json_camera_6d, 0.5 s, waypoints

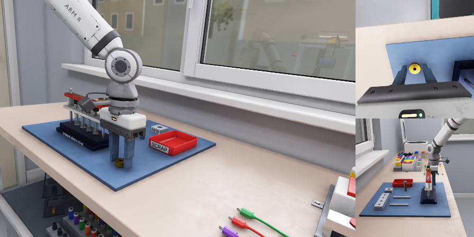R -137 100 566, -10 96 26, -78 -24 59, 42. Base. Camera 284, 10 -96 -26
{"arm": {"position": [-0.137, 0.100, 0.566], "rotation": [-0.624, 0.144, -0.768, -0.775, -0.236, 0.586], "gripper": 0.042}, "base": [0.000, 0.000, 0.000]}

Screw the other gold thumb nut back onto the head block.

{"arm": {"position": [-0.138, 0.102, 0.566], "rotation": [-0.624, 0.145, -0.768, -0.775, -0.235, 0.586], "gripper": 0.002}, "base": [0.000, 0.000, 0.000]}
